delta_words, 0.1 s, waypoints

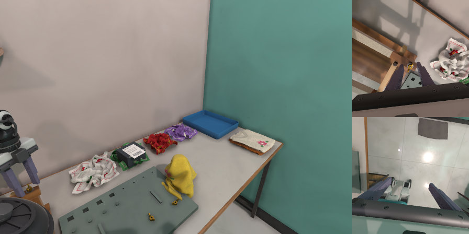R 356 197 27, 0 100 0, 66 0 -75, 128. L -522 461 424, 0 100 0, 17 0 99, 44. Base. Head 49 24. Camera 612, 0 41 91, 100 0 0

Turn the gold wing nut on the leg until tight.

R right 0 L right 0 ccw 39 B500500500
